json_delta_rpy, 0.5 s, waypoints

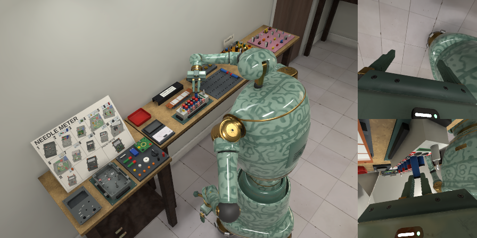R 538 -31 904, -58 70 -42, -77 -64 -1, 17. L 108 341 497, 0 0 -100, 1 -100 0, 110. Base. Camera -347 895 1983, 53 -46 -71, -71 -70 -7

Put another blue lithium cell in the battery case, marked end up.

{"right": {"position": {"x": 0.0, "y": 0.0, "z": -24.0}, "rotation": {"roll": -0.6, "pitch": 0.4, "yaw": 0.2}, "grip": 0.11}, "left": {"position": {"x": 0.2, "y": 0.3, "z": 0.7}, "rotation": {"roll": 0.0, "pitch": -0.2, "yaw": -0.4}}, "base": {"forward": -0.8, "left": 0.3, "turn_left": 0.0}}
